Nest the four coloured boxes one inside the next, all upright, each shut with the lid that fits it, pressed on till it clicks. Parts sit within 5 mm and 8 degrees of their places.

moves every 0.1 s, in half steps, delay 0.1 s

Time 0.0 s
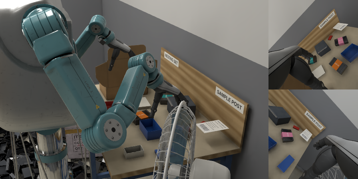C524 R532626484500600500596500529096t515488623i521606624m504606625e482604414 L490613569500600500404500471096t515512623i521394624m504394625e416612582

hold
R497502498500506500500t500505501i500495501m500495500 L504490505
R492504498500516500500 L507474511
R486508496500524500500i500495501m500495500 L510456518500502500500
R481510496500532500500t500505500i500495500m500495500 L510442522500504500500e554474535
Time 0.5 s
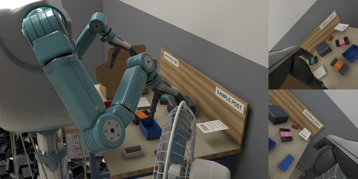C524 R530626484500600500598500519093t515493624i521600625m504602625e480606416 L491608571500600500404501472096t515512623i521394624m504394625e421611584

R478512494500538500500m500495500 L511434525500504500500e551446579
R475512495500538500500t500506501i500498500m500499500 L511432528500504500500e542422605
R475512495500538500500t500514501i500492501m500496500 L508432530500506500500e531418596
R478512494500538500500t499500500i500500499m500499500 L506432529499506502500e525426575
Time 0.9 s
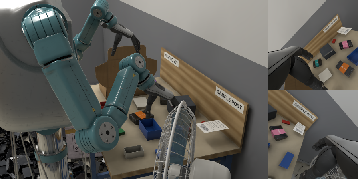C524 R525629482500600501600500492080t515501625i521595626m504598625e475610421 L493593577500600501403501475096t515512623i521394624m504394625e430597602

R478512494498538499500t500497500i500501500 L502432527499508502500e520430561
R478514494497538501500t500493499 L498432527498510499500e511436551
R478512494499538502500e465520542 L494432526498510499500e505436547
R478512494500538500500e435528561 L492434528500510500500e497428547
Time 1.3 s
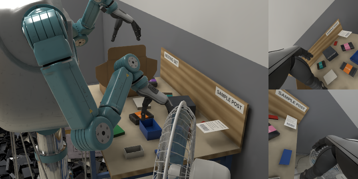C524 R521632481500600500593500464083t515498624i521596626m504596625e470613429 L493579582500600500402500482096t515512623i521394624m504394625e433583613

R480512495500532500500e427524564 L496442526500508500500e491432542
R482510494498524499500e444516551 L498456520e490444532
R491504495498516499500e468506530 L500472512e493464519
Le495484509
